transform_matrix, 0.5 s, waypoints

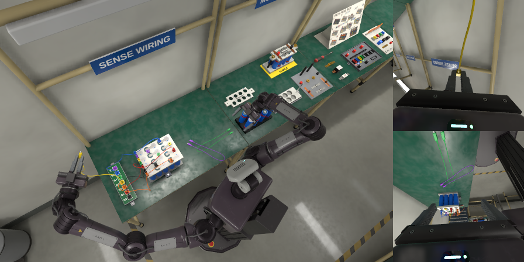R 271 -418 285, 23 63 -74, -94 34 0, 110. L 691 343 541, 56 -83 -2, 82 54 17, 11. Base. Camera 138 322 1560, 21 -37 -91, -78 -62 7
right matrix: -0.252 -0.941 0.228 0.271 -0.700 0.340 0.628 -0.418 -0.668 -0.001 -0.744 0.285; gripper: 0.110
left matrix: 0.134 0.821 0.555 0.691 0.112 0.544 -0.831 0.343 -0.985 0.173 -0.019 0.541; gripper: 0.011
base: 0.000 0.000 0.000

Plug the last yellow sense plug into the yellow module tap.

right matrix: -0.251 -0.940 0.230 0.269 -0.700 0.340 0.628 -0.419 -0.669 -0.003 -0.743 0.286
left matrix: 0.136 0.821 0.555 0.688 0.113 0.544 -0.832 0.344 -0.984 0.176 -0.019 0.542; gripper: 0.000
